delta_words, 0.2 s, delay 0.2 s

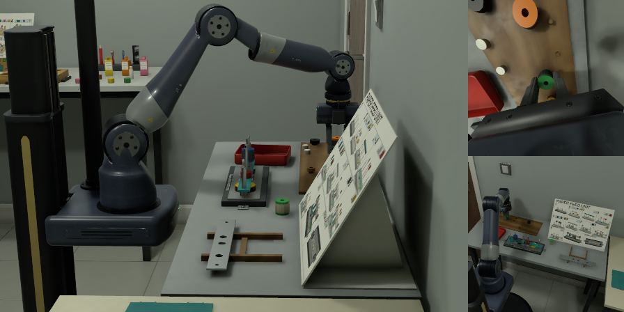R 265 537 2002, 0 100 0, 100 0 -7, 31. Base. Camera 570, -1 27 96, 100 2 0

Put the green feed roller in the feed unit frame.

R left 13 up 53 near 11 close 30 B500500500
